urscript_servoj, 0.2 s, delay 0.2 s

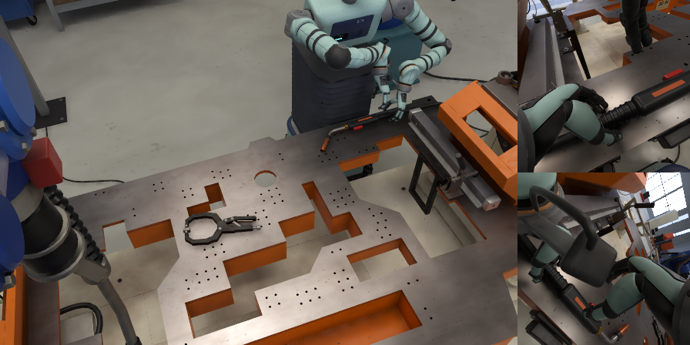R joints 114 20 -97 117 101 -116 155, 403 28 114, -5 -26 -97, 100 5 -7, 58, tips 13 4 105, 18 74 106, 3 75 105. L joints 30 48 -40 130 55 -81 105, 402 92 22, -23 -52 -82, -96 -3 29, 43, tips 13 -11 105, 18 -67 105, 4 -67 104. Torso joints 121. Base. Camera 1758 -837 1435, -65 15 -75, 29 95 -6
servoj([1.9861, 0.3560, -1.6844, 2.0427, 1.7622, -2.0326, 2.7096]) # right
rq_move(72) # right
set_thumb([0.013, 0.004, 0.105]) # right
set_index([0.018, 0.074, 0.106]) # right
set_middle([0.003, 0.075, 0.105]) # right
servoj([0.5205, 0.8416, -0.7046, 2.2770, 0.9673, -1.4152, 1.8338]) # left
rq_move(119) # left
set_thumb([0.013, -0.011, 0.105]) # left
set_index([0.018, -0.067, 0.105]) # left
set_middle([0.004, -0.067, 0.104]) # left
set_torso([0.121])
set_base([0.000, 0.000, 0.0000])

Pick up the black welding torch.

servoj([1.9877, 0.3556, -1.6843, 2.0430, 1.7636, -2.0333, 2.7106]) # right
rq_move(71) # right
servoj([0.5176, 0.8392, -0.7073, 2.2756, 0.9644, -1.4141, 1.8338]) # left
rq_move(196) # left
set_thumb([0.013, -0.025, 0.105]) # left
set_index([0.018, -0.054, 0.105]) # left
set_middle([0.003, -0.054, 0.105]) # left
set_base([0.000, 0.000, 0.0002])
